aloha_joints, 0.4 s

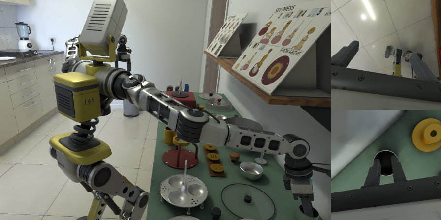R joints 118 107 -119 50 -105 63 -152, 158 -837 39, 7 -39 -92, -98 -18 0, 23. L joints 123 58 -109 91 -73 98 -148, 452 330 235, 0 0 -100, 0 -100 0, 110. Torso joints 333. Base. Camera -513 -813 534, 73 58 -36, 63 -77 4
[2.141, 1.009, -1.907, 1.595, -1.272, 1.718, -2.584, 1.00, 2.059, 1.859, -2.083, 0.866, -1.835, 1.093, -2.645, 0.21, 0.333, 0.000, 0.000, 0.000]

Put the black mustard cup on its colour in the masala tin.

[2.141, 1.010, -1.907, 1.595, -1.272, 1.717, -2.584, 1.00, 2.048, 1.867, -2.052, 0.881, -1.847, 1.109, -2.642, 0.26, 0.333, 0.000, 0.000, 0.000]
